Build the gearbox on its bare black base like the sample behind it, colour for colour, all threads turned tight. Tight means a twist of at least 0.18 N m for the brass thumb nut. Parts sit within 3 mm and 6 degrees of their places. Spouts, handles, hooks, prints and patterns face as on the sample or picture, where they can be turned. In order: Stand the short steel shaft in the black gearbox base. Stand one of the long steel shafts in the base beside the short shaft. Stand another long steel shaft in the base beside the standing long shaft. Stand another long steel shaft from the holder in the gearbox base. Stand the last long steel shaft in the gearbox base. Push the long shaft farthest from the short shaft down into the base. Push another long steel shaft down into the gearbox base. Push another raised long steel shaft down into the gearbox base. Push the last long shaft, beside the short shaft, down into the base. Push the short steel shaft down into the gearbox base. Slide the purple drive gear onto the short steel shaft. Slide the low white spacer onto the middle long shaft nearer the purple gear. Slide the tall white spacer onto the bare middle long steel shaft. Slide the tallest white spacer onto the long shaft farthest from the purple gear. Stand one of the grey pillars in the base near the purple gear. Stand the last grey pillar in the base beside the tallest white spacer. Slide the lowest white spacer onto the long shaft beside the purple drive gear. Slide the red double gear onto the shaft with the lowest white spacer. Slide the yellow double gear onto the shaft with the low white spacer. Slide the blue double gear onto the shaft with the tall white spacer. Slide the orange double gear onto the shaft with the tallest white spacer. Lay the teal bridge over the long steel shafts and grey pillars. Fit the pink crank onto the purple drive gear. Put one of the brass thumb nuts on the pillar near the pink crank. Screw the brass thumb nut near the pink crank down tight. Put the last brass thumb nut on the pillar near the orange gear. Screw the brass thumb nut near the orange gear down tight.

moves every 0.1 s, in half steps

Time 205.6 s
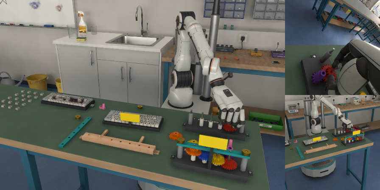C524 R601654500503600497543496410013t525541655i525588657m509563591r486560581l469559574e563552624

Rt500498500
Rt500497500i500503500
Rt500497500i500503500
Rt499495500i499507500m500500503r500499502l501500502
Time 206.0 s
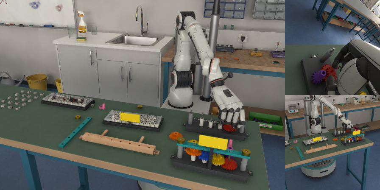C524 R601655500503600497543496410017t524539655i525591657m509563592r487559582l468558575e563552624

Ri499507500m500499507r499499503l501498505
Rm500500508l501498505
Rm500499508r500499503l500501504
Rm500500506r500500503l500501504
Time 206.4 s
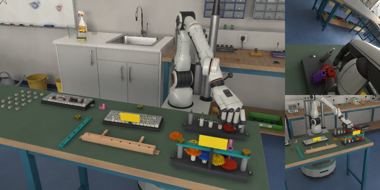C524 R601654500503600497543496410024t524535655i524598657m509562601r486558586l469556580e563552624

Rr500500503l501500502
R498494501r500500503l501500502
R498472501m500500501r500500503l501499502
R493448499r500500503
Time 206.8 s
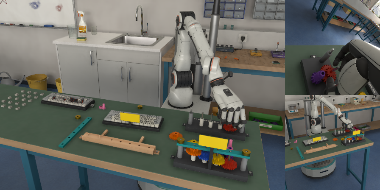C524 R601652500503600497543496410024t524535655i524598657m509562605r486558590l470557583e562552625

R476428492r500500503
R457426481r500499502l500499501
R431450469500502500500r500499502
R412486461
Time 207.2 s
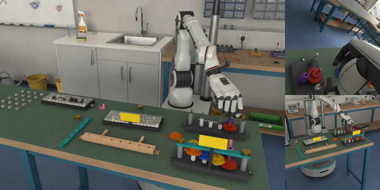C524 R592638496503600496543495410024t524535655i524598657m509562605r486557593l469555585e562552627

R404516456
R404532456
R410544458
R413548460499502503500
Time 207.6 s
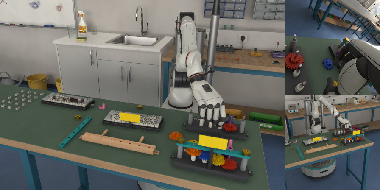C524 R572644486503600497543496410024t524535655i524598657m509562605r486557594l469555585e561552615

R420552464
R429550468
R449544478
R469538486
